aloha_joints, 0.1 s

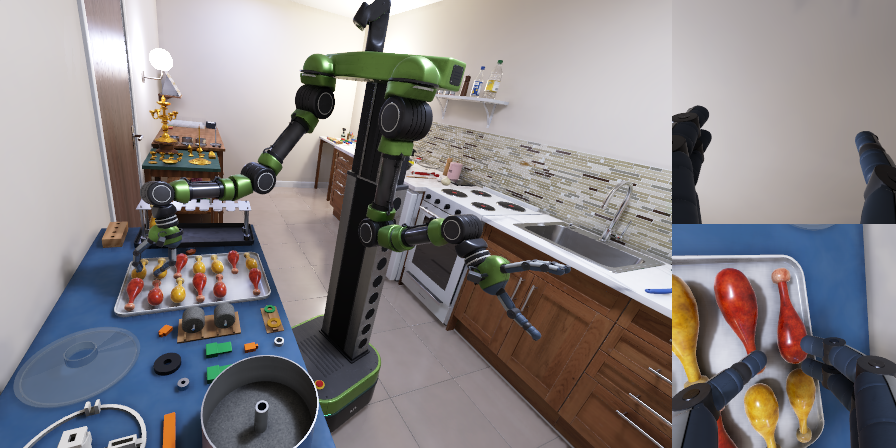R joints -6 34 59 16 -102 25, 713 -129 85, 47 3 -88, 83 -36 43, 30, tips 0 -24 146, 12 23 146, -12 23 147. L joints 78 -8 131 1 -69 -1, 192 731 341, 22 97 8, 2 8 -100, 126, tips 0 75 145, 12 -74 147, -12 -74 147. Torso joints 674. Base. Camera 864 795 652, -65 -66 -39, -75 65 15
[1.365, -0.138, 2.287, 0.015, -1.197, -0.012, 1.00, 0.000, 0.075, 0.145, 0.012, -0.074, 0.147, -0.012, -0.074, 0.147, -0.102, 0.602, 1.035, 0.280, -1.780, 0.431, 0.24, 0.000, -0.024, 0.146, 0.012, 0.023, 0.146, -0.012, 0.023, 0.147, 0.674, 0.000, 0.000, 0.000]

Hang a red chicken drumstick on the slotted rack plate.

[1.366, -0.139, 2.287, 0.015, -1.197, -0.012, 1.00, 0.000, 0.075, 0.145, 0.012, -0.074, 0.147, -0.012, -0.074, 0.147, -0.140, 0.683, 0.885, 0.240, -1.839, 0.395, 0.24, 0.000, -0.024, 0.146, 0.012, 0.022, 0.146, -0.012, 0.023, 0.147, 0.674, 0.000, 0.000, 0.000]
